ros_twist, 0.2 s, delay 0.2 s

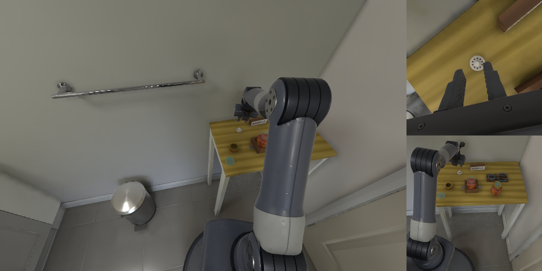R 663 49 98, 35 1 -94, 1 -100 0, 28. Base. Camera 19 166 675, 65 10 -75, 16 -99 0

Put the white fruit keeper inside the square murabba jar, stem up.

twist: {linear: {x: 0.008, y: -0.002, z: -0.057}, angular: {x: 0.00, y: 0.00, z: 0.00}}
gripper: {position: 0.028}
cmd_vel: {linear: {x: 0.000, y: 0.000}, angular: {z: 0.00}}
